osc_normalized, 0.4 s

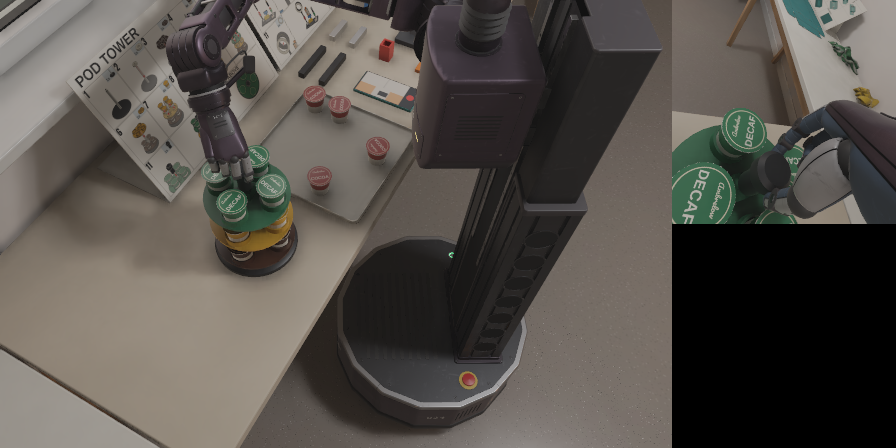R 417 88 226, -1 -1 -100, -39 92 0, 16, tips 7 19 105, 19 57 105, 6 38 59, -8 35 52, -18 34 47. Base. Camera 261 708 999, 0 -55 -83, -100 0 0

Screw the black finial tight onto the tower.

[0.000, 0.000, 0.000, 0.000, 0.000, 0.000, 0.63, -0.013, -0.116, 0.024, -0.028, 0.118, 0.034, 0.000, 0.000, 0.000, 0.000, 0.000, 0.000, 0.000, 0.000, 0.000, 0.000, 0.000, 0.000]
